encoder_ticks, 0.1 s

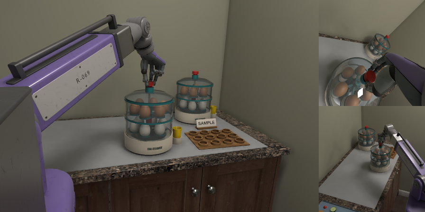R joints 42 110 63 -3 -74 5, 516 -408 271, 0 2 -100, 68 -73 -1, 26, tips 13 25 122, 23 66 122, 6 66 122, -8 30 75, -17 31 66. Torso joints 698. Base. Camera -388 -168 440, 92 -29 -27, -29 -96 3
2524,3302,63,2019,1206,2109,26,13,25,122,23,66,122,6,66,122,-8,30,75,-17,31,66,698,0,0,2048

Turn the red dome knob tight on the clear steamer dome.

2451,3297,78,1775,1118,2506,11,19,52,112,22,56,120,5,51,116,-8,29,71,-16,31,62,698,0,0,2048
